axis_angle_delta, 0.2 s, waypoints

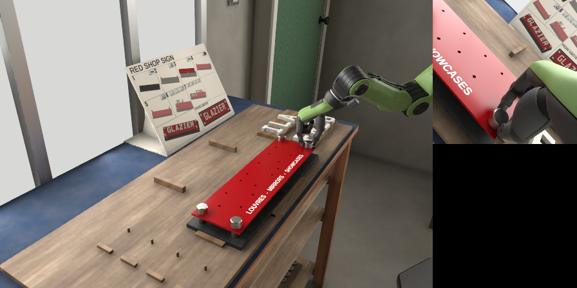R 574 -375 68, 0 0 -100, 74 -68 0, 6, tips 8 31 125, 20 60 126, 6 45 69, -10 42 62. Base. Camera 1312 390 579, -43 -78 -45, -88 48 1

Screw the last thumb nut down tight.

position: 0.0 0.0 0.1; rotation: -0.75 0.38 -0.55 0.2; gripper: 0.0; thumb: 1.0 1.1 -0.3; index: -0.2 -1.1 -0.4; middle: 0.0 0.0 -0.1; ring: 0.0 0.0 0.0
base: 0.0 0.0 0.0
